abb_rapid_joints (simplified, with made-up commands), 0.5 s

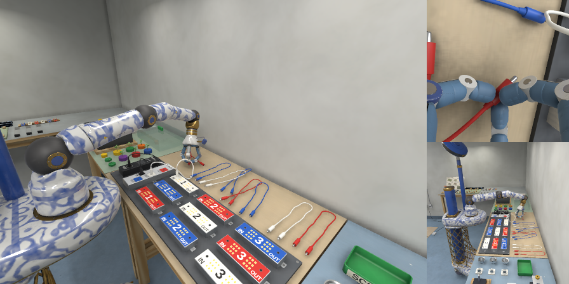R joints -12 76 9 33 -20 97 -145, 607 85 25, -34 -31 -89, -91 33 24, 8, tips 0 -12 132, 9 5 128, -12 9 132. Torso joints 569. Base. Camera 53 -718 538, 62 69 -37, 75 -66 1
MoveAbsJ [-12.0,76.0,8.8,32.8,-20.4,96.7,-145.2], v10, fine, tool0;
g_MoveTo 8.5;
Set_thumb [0.0,-11.6,132.1];
Set_index [9.2,5.3,128.4];
Set_middle [-11.5,8.7,132.0];
Set_torso [569.2];
Set_base [0.0,0.0,0.0];

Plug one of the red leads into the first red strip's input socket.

MoveAbsJ [-11.0,69.9,9.0,41.1,-20.0,92.3,-143.0], v80, fine, tool0;
g_MoveTo 5.0;
Set_thumb [0.0,-8.7,129.9];
Set_index [10.2,6.0,129.5];
Set_middle [-9.2,5.0,129.8];
Set_base [0.1,0.0,0.0];
